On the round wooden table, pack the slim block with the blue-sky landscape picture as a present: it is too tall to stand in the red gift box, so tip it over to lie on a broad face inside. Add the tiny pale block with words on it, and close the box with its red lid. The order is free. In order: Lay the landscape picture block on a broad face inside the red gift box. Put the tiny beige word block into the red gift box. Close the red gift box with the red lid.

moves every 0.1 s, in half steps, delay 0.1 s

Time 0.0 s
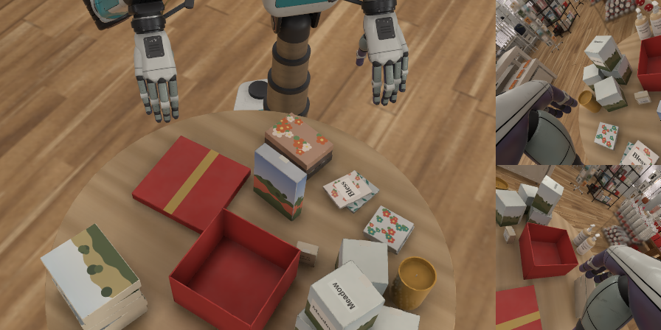C553 R461712454500600500522500403093t515490622i521603619m504605623r487605619l472601598e419715530 L563704459500600500478500597093t515510622i521397619m504395623r487394619l472398598e626681523

hold
R504508504500504496500t500504500i500497501m500496500r500496500l500498501
R513520505497510488500t500507500i500494502m500493500r500493500l500495503
R521534508494516480500t500510500i500491503m500490500r500490500l500493504 L500498502
R527546512492522475500t500510500i500490503m500489500r500490500l500493503e464484568
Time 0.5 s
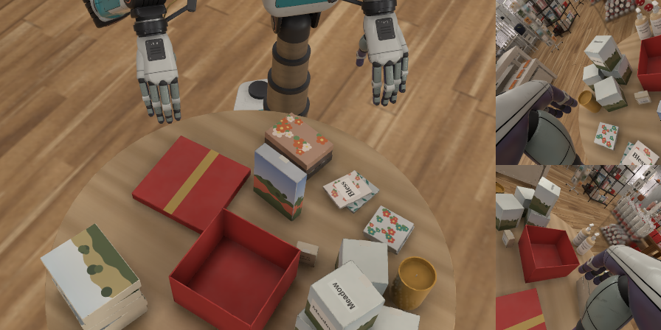C553 R463715455506600498517497402089t515496622i521599620m504600623r488600620l472598600e418716533 L563704459500600500478500598093t515510622i521397619m504395623r487394619l472398598e626681523

R529546511492522475500t500511500i500489502m500489500r500490500l501493503e466476567
R527540512494518476500t500506500i500498500m500499500r500495500e486508540
R525538510494516478500t501521499i499490501m500495500r500495500l500496502e502550518
R523540508494516480500t500499500i500497500m500497500r500499500l500502499
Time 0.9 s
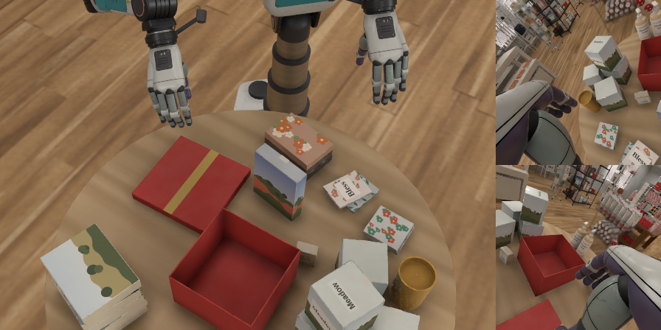C553 R470725457523597490501490400068t515507622i521590622m504591623r488589620l472590604e412714544 L563704459500600500478500598093t515510622i521397619m504395623r487394619l472398598e626681523

R529550511494522474500t500498500m500496500r500498500l500501500
R538564517491528467500t500502499i500495500m500497499l500498501
R542574518490530463500t500497500i500501500m500499500r500501500l500499500
R544574518490532463500t500498500r500499500l500497501
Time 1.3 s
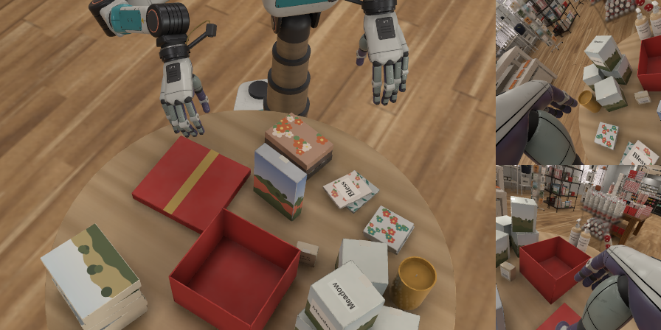C553 R478737459541588479479486403057t515513622i521583623m504586623r488587620l472589604e416735549 L563704459500600500478500598093t515510622i521397619m504395623r487394619l472398598e626681523

R546572518490532463500
R546572518489530465500
R544568516489530467500
R540562514491528469500
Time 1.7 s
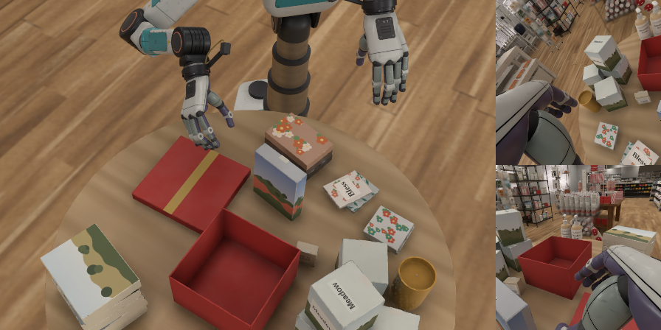C553 R489752462557572460453488412062t515509622i521586623m504586623r488587620l472587605e430761560 L563704459500600500478500598093t515510622i521397619m504395623r487394619l472398598e626681523

R535554513491524473500
R531548513494520476500
R527542512494516478500
R523534508494514482500
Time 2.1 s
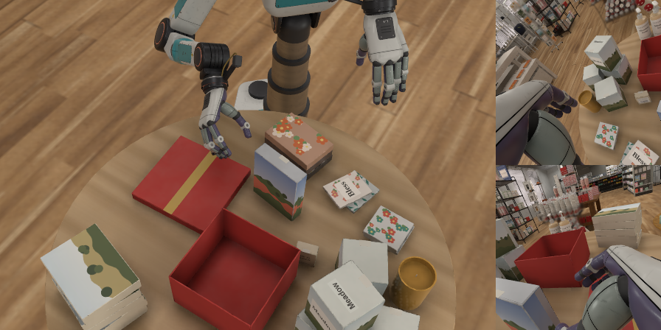C553 R496763465562556446437496423062t515509622i521586623m504586623r488587620l472587605e449778574 L563704459500600500478500597093t515510622i521397619m504395623r487394619l472398598e626681523

R517526506497512488500
R513518505497508490500
R506512503
R502504502500502498500
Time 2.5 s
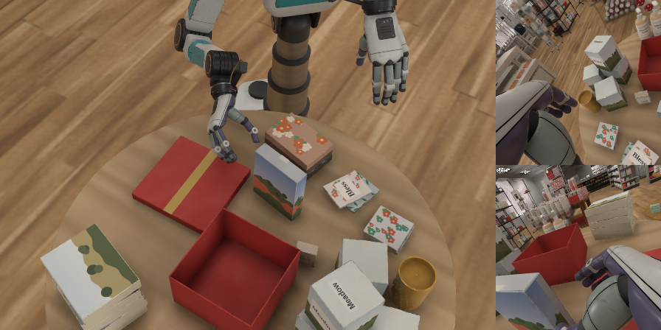C553 R500769466563549440431500428062t515509622i521586623m504586623r488587620l472587605e462784582 L563704459500600500478500597093t515510622i521397619m504395623r487394619l472398598e626681523

hold
hold
R509504491
R520512478
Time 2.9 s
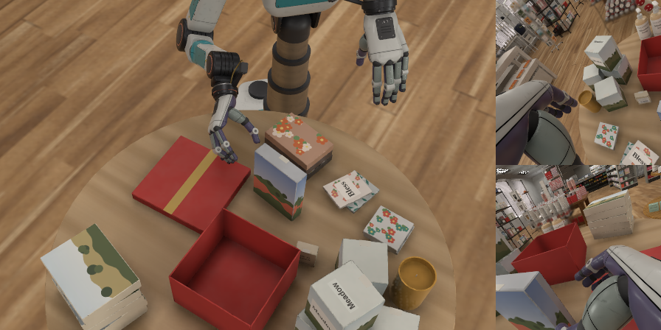C553 R500769465563548439430500428062t515509622i521586623m504586623r488587620l472587605e463784582 L563704459500600500478500597093t515510622i521397619m504395623r487394619l472398598e626681523

R531518469e523508470
R537518464
R537518464
R535518467
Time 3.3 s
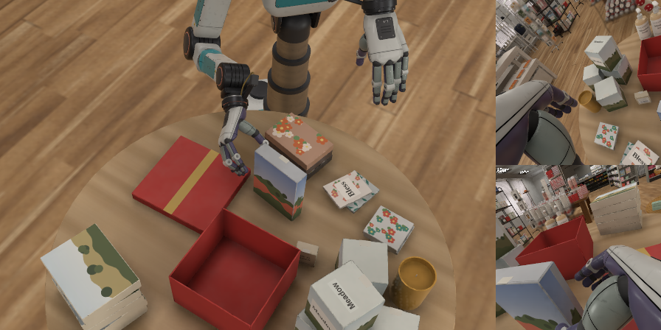C553 R507773458563548439430500428062t515509622i521586623m504586623r488587620l472587605e468786576 L563704459500600500478500597093t515510622i521397619m504395623r487394619l472398598e626681523

R531516471
R526514475e508500475
R518510482e490496477
R511506489e490498483
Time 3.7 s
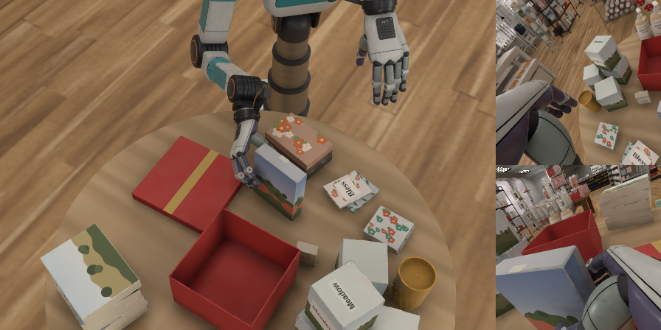C553 R514777452563548439430500428062t515509622i521586623m504586623r488587620l472587605e474787570 L563704459500600500478500597093t515510622i521397619m504395623r487394619l472398598e626681523

R505502493e495500490
R502500498
hold
hold
Rt500504500i500496500m500496500r500498500l500499500
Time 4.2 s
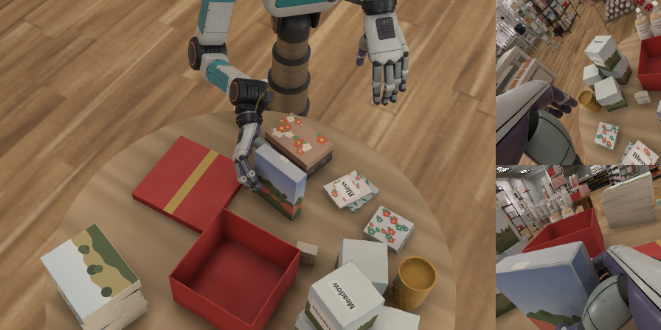C553 R515777450563548439430500428062t515509622i521586623m504586623r488587620l472587605e473787568 L563704459500600500478500598093t515510622i521397619m504395623r487394619l472398598e626681523

Rt500505500i500494500m500495500r500496500l500498501
Ri500494500m500495500r500496500
Rt500503500i500494500m500495500r500496500
Ri500494500m500495500r500496500l500497501
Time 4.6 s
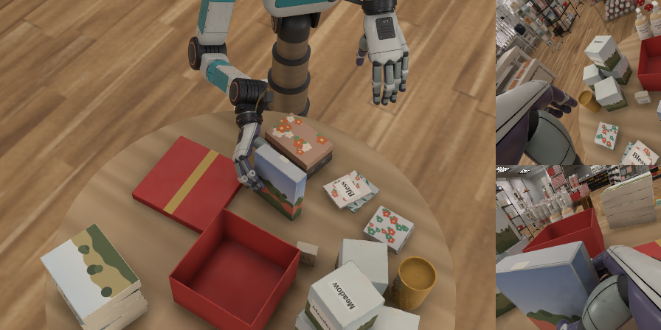C553 R515777451563548439430500428052t515513622i521580623m504581623r488583620l472585605e473787568 L563704459500600500478500598093t515510622i521397619m504395623r487394619l472398598e626681523

Rt500502500i500495500m500495500r500495500l500496501
Rt500502500i500495500m500495500r500495500l500495501
Rt500503500i500496500m500495500r500495500l500496501
Rt500503500i500496500m500495500r500494500
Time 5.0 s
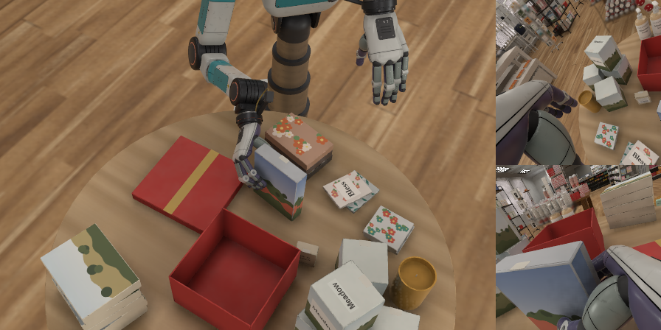C553 R515777451563548439430500428043t515516622i521573623m504575623r488577620l472581607e473787568 L563704459500600500478500598093t515510622i521397619m504395623r487394619l472398598e626681523

Rt500503500i500496500m500495500r500494500l501498500
Rt500504500i500496500m500495500r500494500l501496501
Rt500505500i500496500m500495500r500494500l500495501
Rt500501500i500496500m500495500r500494500l500493501
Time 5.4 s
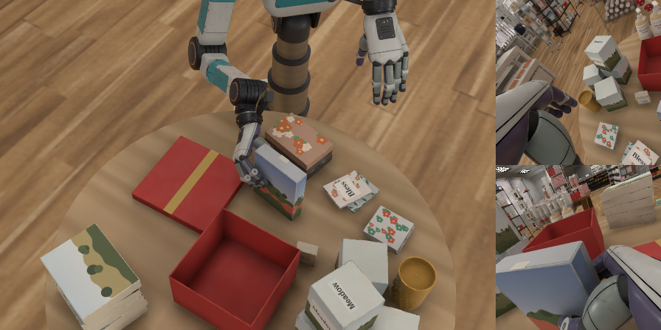C553 R515777451563548439430500428035t515519622i521568623m504568623r488570620l473577607e473787568 L563704459500600500478500598093t515510622i521397619m504395623r487394619l472398598e626681523

Ri500495500m500494500r500494500l500496500
Rm500500499r500494500l500497500
Rt501521495i500492498m500496498r500497499l500495500
Rt503538486i499485495m500492496r500495498l500492500
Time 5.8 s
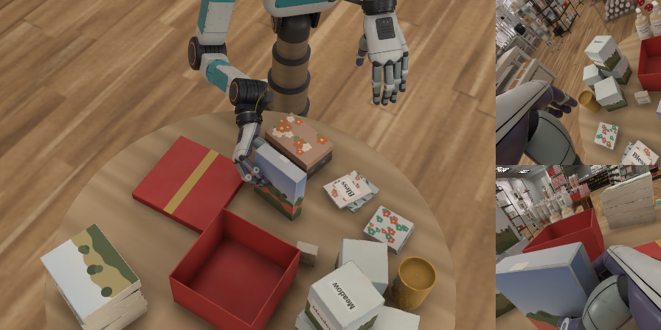C553 R515777450563548439430500428033t515517623i521565623m504565623r488564620l472571608e473787568 L563704459500600500478500598093t515510622i521397619m504395623r487394619l472398598e626681523

Rt506548477i499478492m500487495r500492498l500492500
Rt505545478i499476492r501492498
Rt505545478i500474491m501485494
Rr501491497l501496500
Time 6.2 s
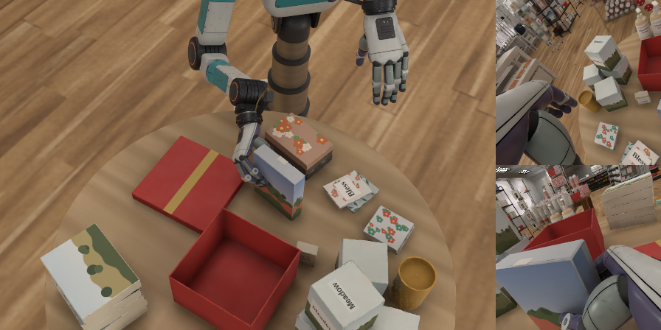C553 R515777450563548439430500428029t516522622i521566623m503565623r487565620l472564608e473787568 L563704459500600500478500598093t515510622i521397619m504395623r487394619l472398598e626681523

hold
hold
Rt504547476m500488495r500493498l500499500
hold
R500496500i488476490
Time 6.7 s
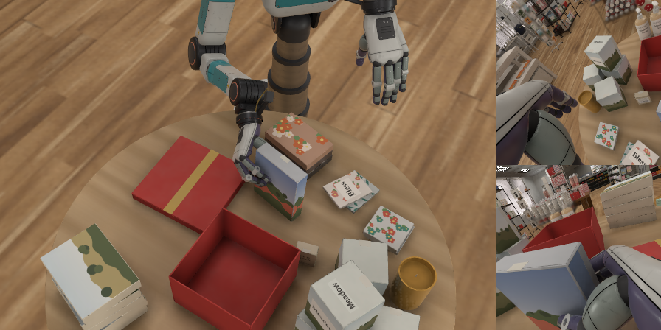C553 R515777451563549439430500428029t516519622i531562622m504563622r487563620l473563608e473787568 L563704459500600500478500597093t515510622i521397619m504395623r487394619l472398598e626681523

hold
R498496502t506548477i489475490r501493498l501499500
hold
hold
R500482500498498502500
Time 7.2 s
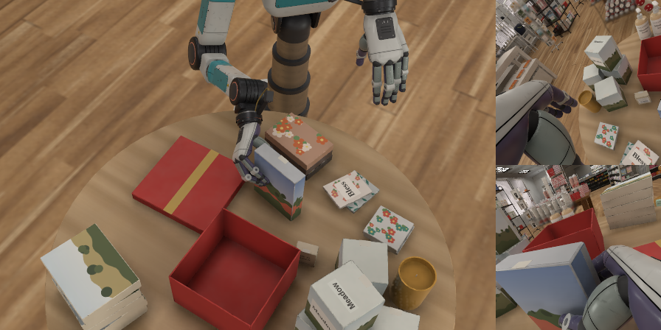C553 R515777451563548439430500428029t515520622i524564623m503564622r487563620l474563608e473787568 L563704459500600500478500598093t515510622i521397619m504395623r487394619l472398598e626681523

R500462500497494506500
R500440498495490511500i497474491l499499500
R498424496493486513500
R497416492488478519500e434468444
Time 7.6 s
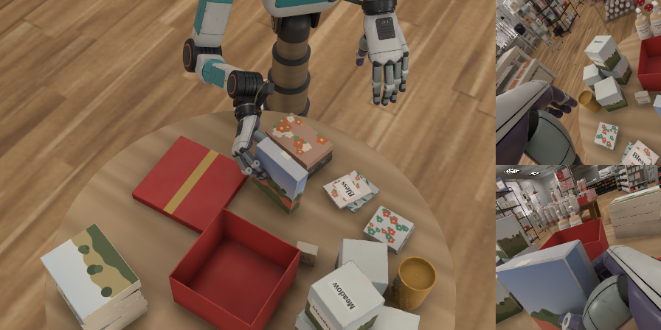C553 R515768450563551441435494424029t516521622i521566623m503564622r487562619l473562608e469786564 L563704459500600500478500598093t515510622i521397619m504395623r487394619l472398598e626681523

R495416486485472528500e416454438
R492432483483468532500e414446444
R492448481481466532500e416440456
R492458481481466532500e416432460
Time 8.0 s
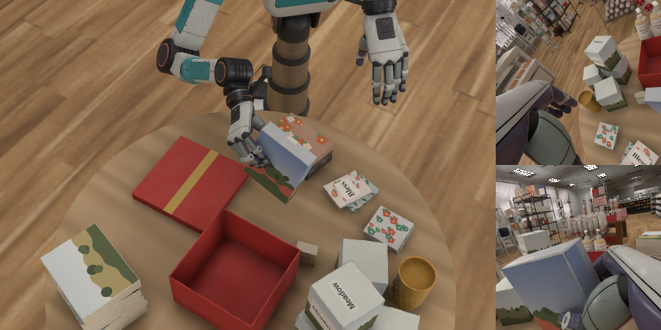C553 R514753447563558449457472414029t517522622i519566623m503564622r488561619l473562608e453777551 L563704459500600500478500598093t515510622i521397619m504395623r487394619l472398598e626681523

R492458481481466532500e420424461
R492458479481466532500t504545477e428418461
R494458478481468532500e434410462
R494460480481468532500e441406465
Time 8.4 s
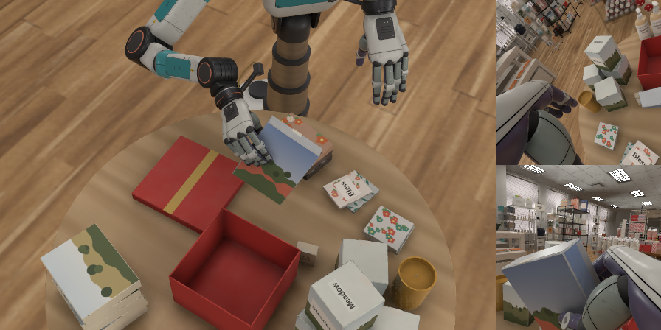C553 R513744443560567456489453413028t517522622i519566623m503564622r488561619l473562608e436760541 L563704459500600500478500597093t515510622i521397619m504395623r487394619l472398598e626681523

R492460481481466532500e451404466
R492464479481466532500
R490468477481466532500t503545477m502487494
R490472475481466532500
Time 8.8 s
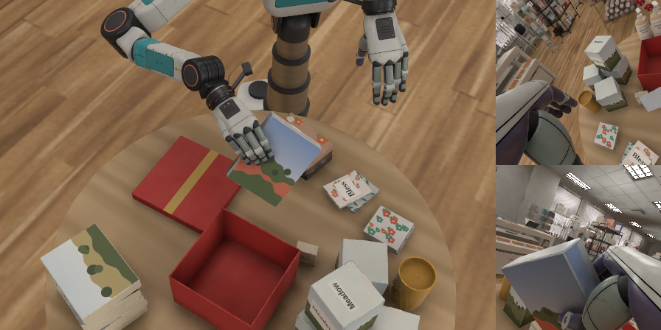C553 R511738438552576461525443422028t517522622i519566623m503564622r488561619l473562608e426739534 L563704459500600500478500597093t515510622i521397619m504395623r487394619l472398598e626681523

R489476473481468532500
R489480473481468532500
R492484475481468532500
R492488475481466532500
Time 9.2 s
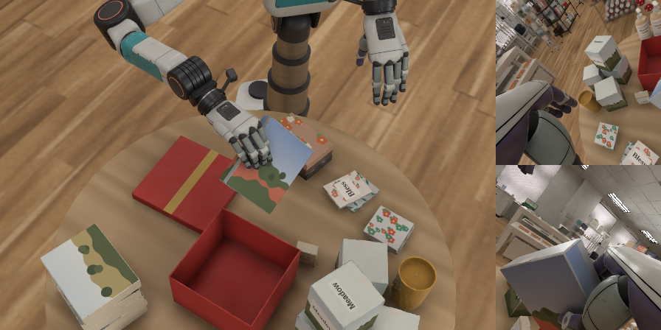C553 R509734432542582461557443441029t517521622i519566623m505564622r488561619l473562608e424727527 L563704459500600500478500597093t515510622i521397619m504395623r487394619l472398598e626681523

R491492473481466534500t502545478m500487495
R491494473481466534500
R494494474481466532500
R492494475481468532500
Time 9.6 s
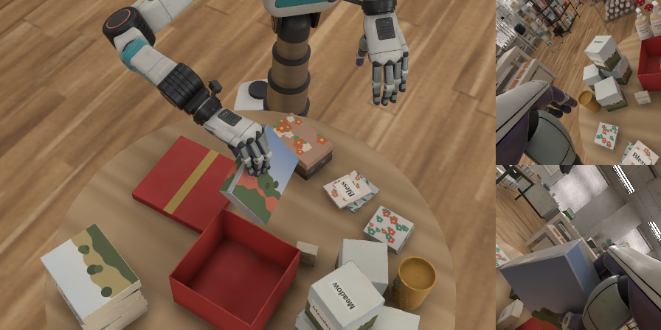C553 R506733426531586459583455467029t516522622i519566623m504564623r488562619l473562608e431727519 L563704459500600500478500597093t515510622i521397619m504395623r487394619l472398598e626681523

R492496475481468534500
R492498475481468534500
R492496475481466534500
R492496475481466534500
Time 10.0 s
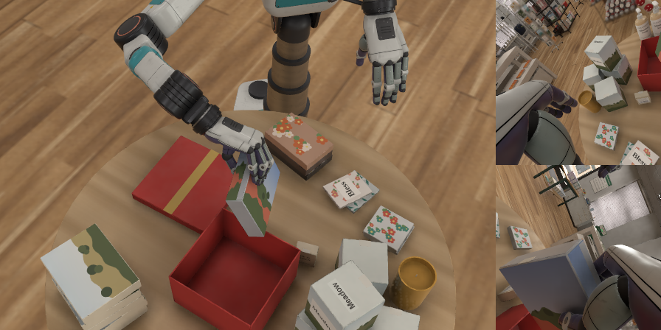C553 R504733419520586453597475496029t516522622i519566623m504564623r488562619l473562608e440725510 L563704459500600500478500597093t515510622i521397619m504395623r487394619l472398598e626681523

R492496475481468534500
R490496475481468534500
R490496475481468534500
R492498475481468534500t501545478m501486494
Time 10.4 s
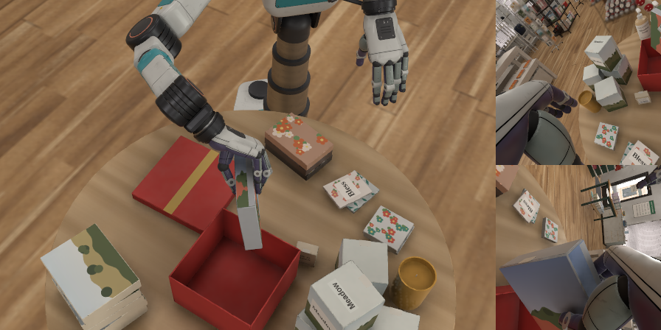C553 R502733413511583445597502523029t516522622i519566623m504564623r488562620l473562608e448719502 L563704459500600500478500597093t515510622i521397619m504395623r487394619l472398598e626681523

R490502475481468534500
R488504475481468534500
R488506475481466534500
R488508475481466532500
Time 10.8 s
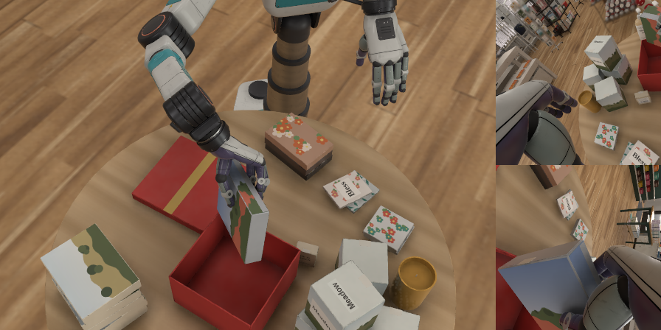C553 R499734406506576435584531544029t515522622i519566623m504564623r487562620l473562608e456713497 L563704459500600500478500597093t515510622i521397619m504395623r487394619l472398598e626681523

R488510475481468532500
R488512477483472532500
R488512479485474528500
R488512481486476523500
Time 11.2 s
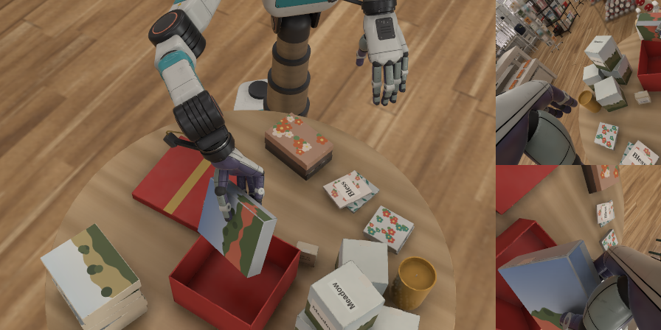C553 R496737400505568427562555556029t515522622i519566623m504565623r487563620l473562608e463709494 L563704459500600500478500597093t515510622i521397619m504395623r487394619l472398598e626681523

R491510485488480521500
R491508489490484519500
R493508489491486515500
R495506490493488511500
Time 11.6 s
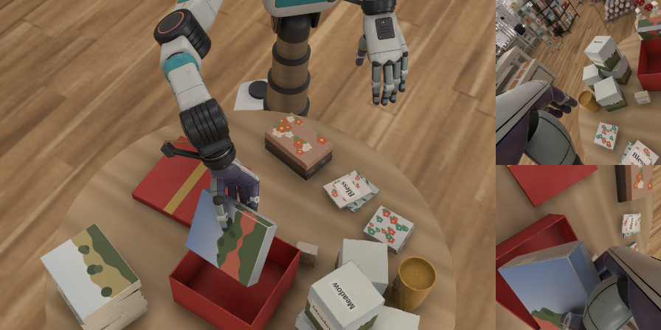C553 R494740396507563423543568559029t515522622i519566623m504565623r487563620l473562608e466708493 L563704459500600500478500598093t515510622i521397619m504395623r487394619l472398598e626681523

R497502494495492509500
hold
hold
R498496502498500500500
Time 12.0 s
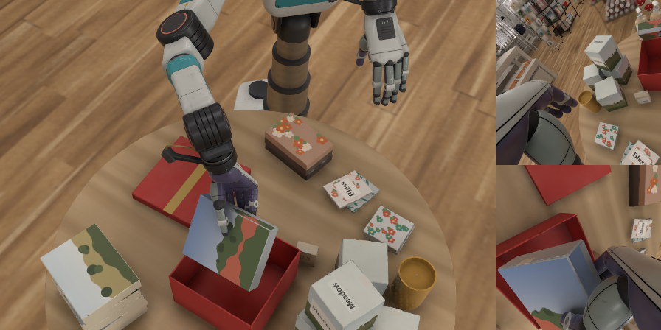C553 R493741394508561421537572559029t515522622i519566623m504565623r487563620l473562608e468708492 L563704459500600500478500597093t515510622i521397619m504395623r487394619l472398598e626681523

hold
hold
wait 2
R500498504
hold
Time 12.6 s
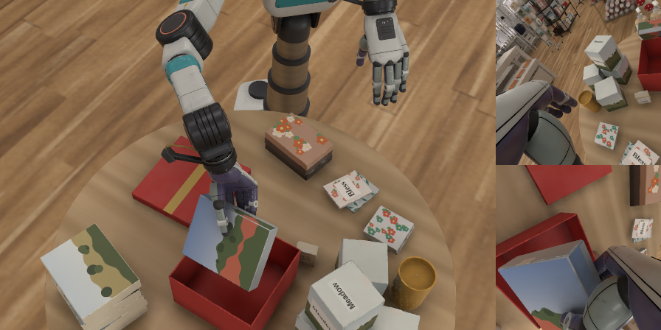C553 R493741394508561421537572559029t515522622i519566623m504565623r487563620l473562608e467708493 L563704459500600500478500597093t515510622i521397619m504395623r487394619l472398598e626681523

R500496504
hold
hold
hold
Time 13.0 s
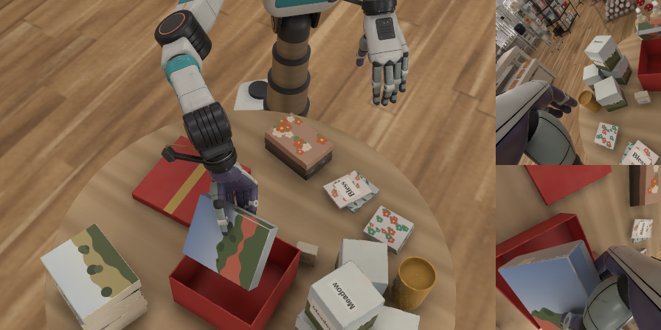C553 R493741395508561421537572559029t515522622i519566623m504565623r487563620l473562608e467709493 L563704459500600500478500598093t515510622i521397619m504395623r487394619l472398598e626681523

L500500502
L500502502
R500494502e498496498 L500506502e499520494
Re498500498 L500510502e497530492
Re496508498 L500514500e497530494
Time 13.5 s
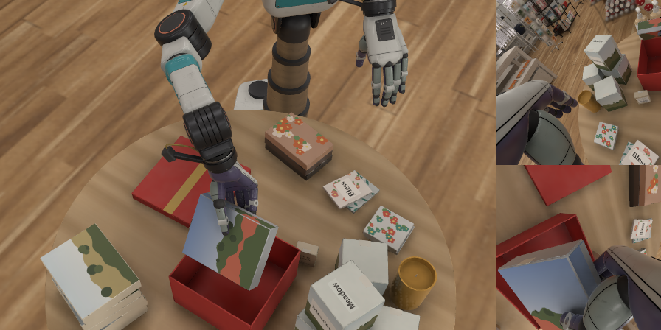C553 R493741395508561421537572559029t515522622i519566623m504565623r487563620l473562608e466708493 L563705459500600500478500598093t515510622i521397619m504395623r487394619l472398598e626683523

Re498510496 L500516502e497530494
Re498510496 L500518502e497532492
Re498510496 L500520502e497534492
Re498514496 L500526502e499538492
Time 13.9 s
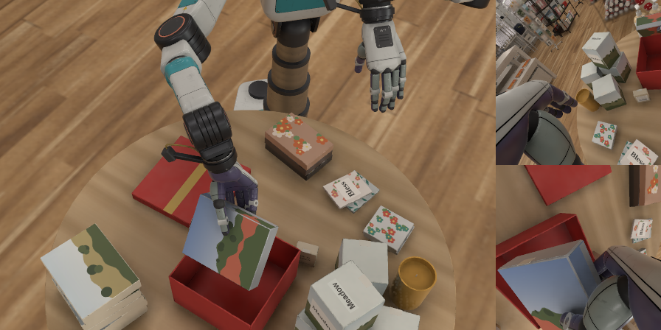C553 R493741395508561421537572559029t515522622i519566623m504565623r487563620l473562608e466710492 L563710458500600500478500597093t515510622i521397619m504395623r487394619l472398598e626690521

Re497514494 L500528500e499540492
R500494502e499518492 L500528502e499542490
Re499518494 L500532502e499546488
Re499516494 L500534502e499546490
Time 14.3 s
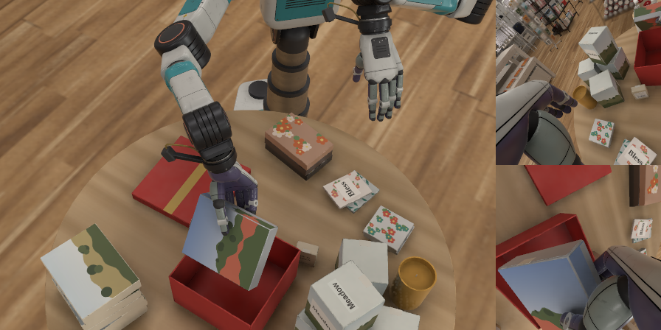C553 R493741395508561421537572559029t515522622i519566623m504565623r487563620l473562608e466714491 L563717458500600500478500597093t515510622i521397619m504395623r487394619l472398598e626699519

Re499514494 L500536502e499546490
Re499516494 L500536502e499546490
Re499516494 L500534500e499544490
Re501516494 L500532502e499540488
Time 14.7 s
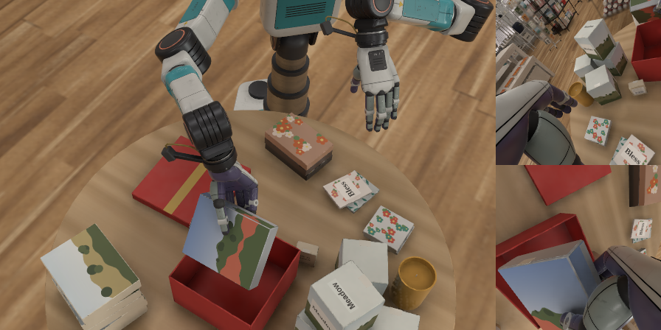C553 R493741395508561421537572559029t515522622i519566623m504565623r487563620l473562608e466718490 L563725458500600500478500598093t515510622i521397619m504395623r487394619l472398598e626709517

Re501516494 L500532502e499540490
Re501514494 L500528502e499538490
Re501514494 L500526502e499536490
Re501516494 L500530502e499538490
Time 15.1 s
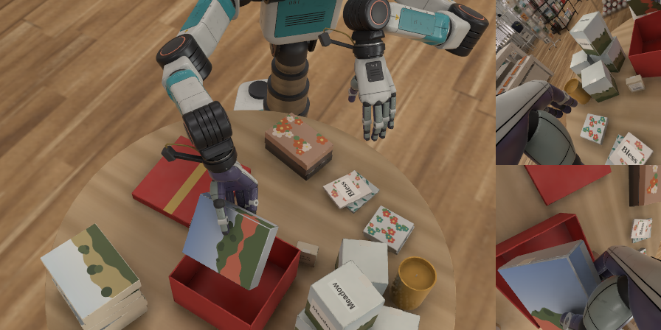C553 R493741395508561421537572559029t515522622i519566623m504565623r487563620l473562608e466721488 L563732458500600500478500598093t515510622i521397619m504395623r487394619l472398598e626719515

Rt503544479i501472490e501514494 L500530502e499538490
Re503514494 L500528502e499538488
Re503516492 L500530502e499542488
Re505518491 L500536500e499546486
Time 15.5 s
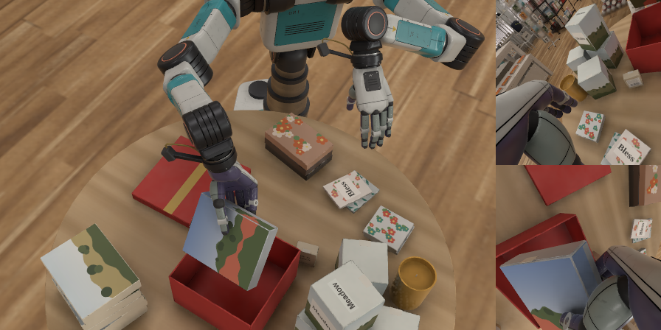C553 R493741395507561421537572559028t515522622i516566623m504565623r487562620l473562608e467725487 L563739458500600500478500598093t515510622i521397619m504395623r487394619l472398598e626727513

Re505518491 L500538500e499548486
Re505518491 L500538502e497550486
Re505516491 L500532504e497544486
Rt502544479i504471490e507516491 L498534502e497546486
